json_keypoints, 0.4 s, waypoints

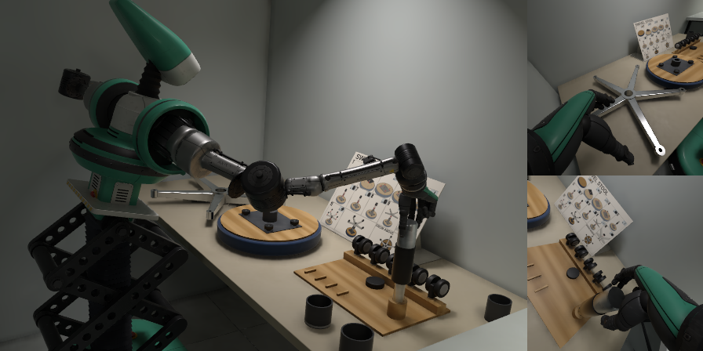R 534 -627 258, 1 0 -100, 92 40 1, 62, tips 15 8 125, 24 85 125, 6 85 126, -10 40 66, -21 40 59. L 371 524 229, -15 -46 -88, -96 29 0, 96, tips 15 12 123, 21 -106 124, 4 -106 125, -12 -107 122, -28 -104 102. Base. Camera -478 -1505 761, 52 80 -29, 84 -53 5
{"right": {"points": [532.7, -627.3, 377.5, 496.4, -643.4, 257.1, 571.8, -610.8, 258.0], "thumb": [15.2, 7.9, 124.8], "index": [24.2, 85.0, 125.2], "middle": [6.4, 85.0, 125.5], "ring": [-9.5, 39.7, 66.4], "little": [-21.0, 39.5, 59.3]}, "left": {"points": [388.5, 578.9, 334.2, 315.6, 540.7, 229.5, 426.4, 506.5, 228.9], "thumb": [15.1, 12.0, 123.1], "index": [21.1, -105.7, 124.2], "middle": [4.0, -106.2, 125.3], "ring": [-12.5, -106.9, 121.6], "little": [-28.1, -104.4, 102.2]}, "base": [0.0, 0.0, 0.000]}

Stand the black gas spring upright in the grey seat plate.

{"right": {"points": [531.6, -627.2, 374.1, 496.3, -642.6, 253.2, 571.9, -610.8, 255.0], "thumb": [14.4, 8.0, 124.8], "ring": [-9.6, 40.3, 65.9], "little": [-21.2, 39.5, 59.0]}, "left": {"points": [388.6, 578.3, 335.2, 315.4, 540.5, 230.4, 426.3, 506.4, 229.5]}}
